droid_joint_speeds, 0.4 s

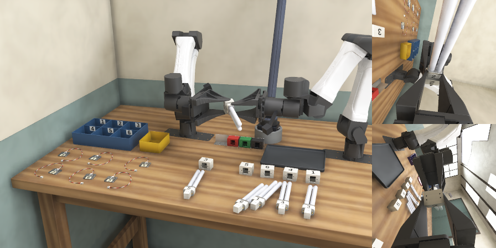R joints 12 -23 164 -50 19 92, 226 -86 195, 12 99 -1, 6 0 100, 39. L joints 56 -12 158 -57 61 -86, 248 -53 194, 10 -100 1, 6 2 100, 31. Camera 1420 314 623, -85 -39 -36, -40 91 -4

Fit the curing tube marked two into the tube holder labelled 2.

[0.00, -0.02, 0.00, 0.10, 0.01, -0.05, 0.61, 0.00, 0.00, 0.00, -0.01, -0.01, 0.00, 0.34]
